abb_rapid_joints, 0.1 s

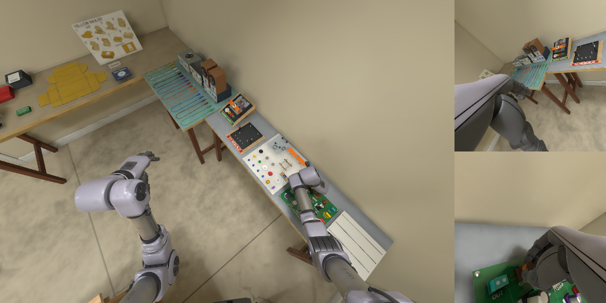R joints 6 16 63 -22 -82 111, 369 -523 50, -2 -4 -100, -32 -95 4, 9, tips 15 36 124, 22 60 125, 5 60 125, -12 42 57, -28 40 51. L joints 8 -1 139 2 -106 -9, 428 265 373, 7 6 -100, -99 15 -6, 96, tips 15 12 123, 26 -105 124, 5 -106 125, -16 -106 122, -40 -102 103. Torso joints 738. Base. Head -6 64. Camera 221 -6 930, 43 -4 -90, -10 -100 0
T_ROB_R: MoveAbsJ [6.3,15.8,63.1,-22.2,-81.8,110.6], vmax, fine, tool0;
T_ROB_R: g_MoveTo 8.5;
T_ROB_R: Set_thumb [14.7,36.3,123.6];
T_ROB_R: Set_index [21.6,59.9,124.8];
T_ROB_R: Set_middle [5.0,59.9,124.5];
T_ROB_R: Set_ring [-11.7,42.4,56.5];
T_ROB_R: Set_little [-27.7,40.2,51.4];
T_ROB_L: MoveAbsJ [7.9,-1.0,138.8,1.7,-106.4,-9.2], vmax, fine, tool0;
T_ROB_L: g_MoveTo 96.0;
T_ROB_L: Set_thumb [15.0,12.2,123.0];
T_ROB_L: Set_index [25.9,-105.4,124.4];
T_ROB_L: Set_middle [5.0,-106.2,125.3];
T_ROB_L: Set_ring [-16.1,-106.3,121.7];
T_ROB_L: Set_little [-39.7,-101.9,103.2];
Set_torso [738.0];
Set_base [0.0,0.0,0.0];
Set_head [-5.7,64.3];

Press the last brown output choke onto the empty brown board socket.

T_ROB_R: MoveAbsJ [7.3,14.4,60.6,-26.2,-81.6,111.3], vmax, fine, tool0;
T_ROB_R: g_MoveTo 0.0;
T_ROB_R: Set_thumb [23.1,83.6,90.9];
T_ROB_R: Set_index [19.6,33.3,110.9];
T_ROB_R: Set_middle [5.0,33.9,108.5];
T_ROB_R: Set_ring [-11.7,42.7,56.1];
T_ROB_R: Set_little [-27.7,40.2,50.4];
T_ROB_L: Set_thumb [15.0,11.9,123.1];
T_ROB_L: Set_little [-39.5,-102.2,103.5];
Set_base [0.2,0.1,0.0];
